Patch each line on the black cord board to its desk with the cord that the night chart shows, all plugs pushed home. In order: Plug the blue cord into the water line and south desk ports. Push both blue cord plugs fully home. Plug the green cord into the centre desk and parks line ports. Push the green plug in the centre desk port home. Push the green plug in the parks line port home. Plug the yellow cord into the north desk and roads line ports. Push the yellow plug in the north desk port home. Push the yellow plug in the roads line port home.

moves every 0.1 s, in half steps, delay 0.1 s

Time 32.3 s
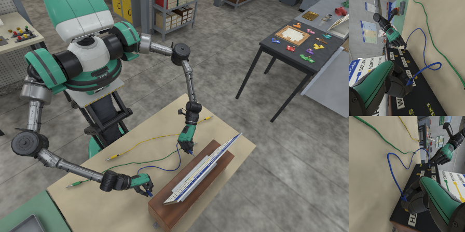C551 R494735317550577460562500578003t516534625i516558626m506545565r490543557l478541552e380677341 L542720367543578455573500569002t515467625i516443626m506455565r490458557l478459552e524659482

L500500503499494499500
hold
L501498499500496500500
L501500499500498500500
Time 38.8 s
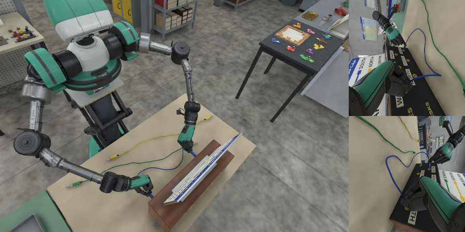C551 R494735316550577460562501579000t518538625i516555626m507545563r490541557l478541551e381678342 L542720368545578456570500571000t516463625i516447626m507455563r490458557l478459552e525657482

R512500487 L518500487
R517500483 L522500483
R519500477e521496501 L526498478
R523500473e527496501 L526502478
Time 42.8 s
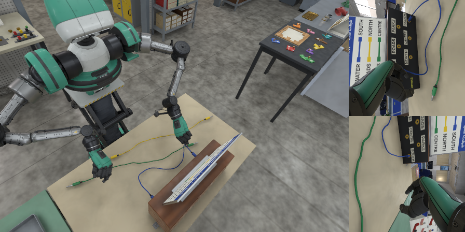C551 R439721327476577440592499462019t515523624i515571626m506543573r490540566l479539560e346669344 L540720384564577498504500600019t515477624i515430625m507456574r490460566l478461559e524660490

R451508502501540501500 L504512510500472500500
R451506502499542501500e507506498 L506510511500472500500
R451508502500542503500 L506512511501472499500
R451508502500542503500 L509514511501472499500
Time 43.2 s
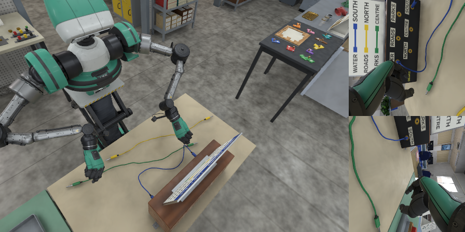C551 R427723328459577451576499435019t515523624i515571626m506543573r490540566l479539560e347670344 L541723387563577511482500598019t515477624i515430625m507456574r490460566l478461559e524661486

R449510501500542503500 L507520510501472499500
R449510501500542503500 L511528508500476500500
R449516501501540501500 L517538505500482500500
R453534502500532500500 L518548504500488500500
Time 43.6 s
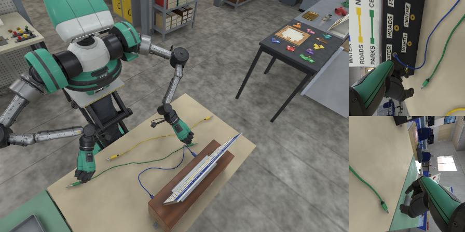C551 R417724328447577464557500418019t515523624i515571626m506543573r490540566l479539560e347672345 L543726389560577522466500594019t515477624i515430625m507456574r490460566l478461559e523664482

R456554502499524501500 L517548502501492499500
R468560502499514501500 L514542503
R479554502 L511530500500500500500
R492532500500502500500 L506518500
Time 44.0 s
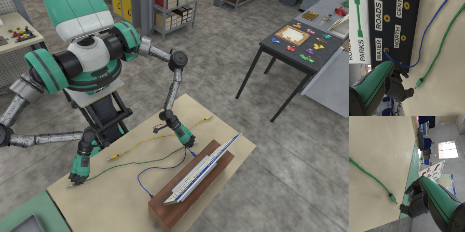C551 R408735329441576474541500409019t515523624i515571626m506543573r490540566l479539560e346674346 L546736390559576526460500592019t515477624i515430625m507456574r490460566l478461559e522669479

hold
R501500501
hold
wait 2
R500500500 Le495522509
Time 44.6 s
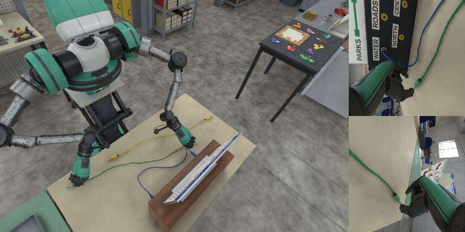C551 R407738329441576474540500408019t515523624i515571626m506543573r490540566l479539560e346675347 L547738390559577526460500592019t515477624i515430625m507456574r490460566l478461559e521670479

Li499500501e488540516
Li499500500e483550517
Le480548515
Li500501500e478550515
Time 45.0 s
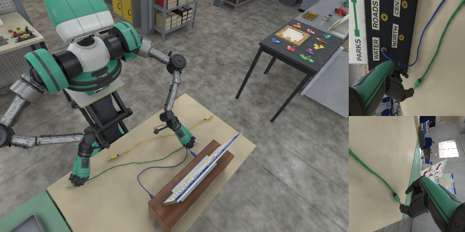C551 R407738329441576474540500408019t515523624i515571626m506543573r490540566l479539560e346675347 L547738390559577526460500592019t515477624i515429626m507456574r490460566l478461559e520676481

Le478546512
hold
hold
L501498499
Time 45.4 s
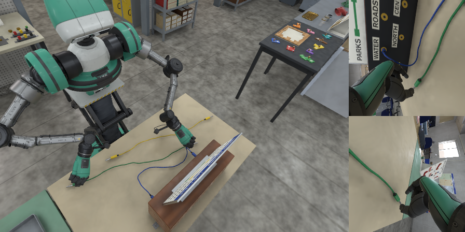C551 R407738329441576474540500408019t515523624i515571626m506543573r490540566l479539560e346676347 L547738390559577526460499592019t515477624i515430626m507456574r490460566l478461559e516684483

hold
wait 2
R500516497 L503516503500502500500
R498530493 L509532505500504500500
R500536494 L507540507
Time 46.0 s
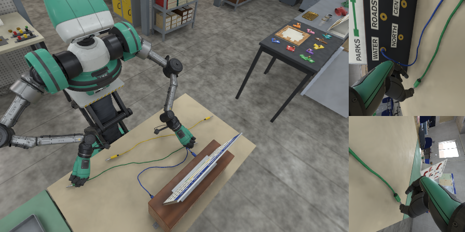C551 R407740329441576474540500408019t515523624i515571626m506543573r490540566l479539560e346676347 L547740390559576525461500592019t515477624i515430626m507456574r490460566l478461559e516684483

R500532497 L504536504
R500526500e506504500 L500528500i500500499
R499518501 L501520501
R500508500 L500510500
